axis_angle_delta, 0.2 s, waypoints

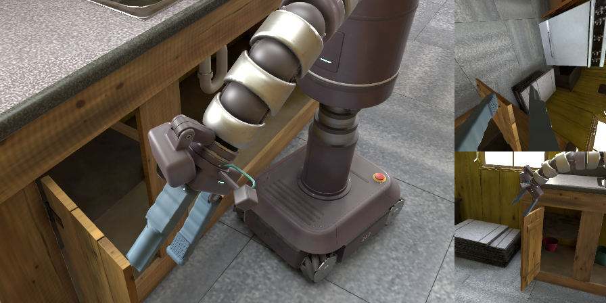R 884 303 839, 70 -3 -72, 72 9 69, 80. Camera 1058 699 1416, -49 -57 -66, -76 64 1

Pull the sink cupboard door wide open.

position: -0.1 0.0 0.1
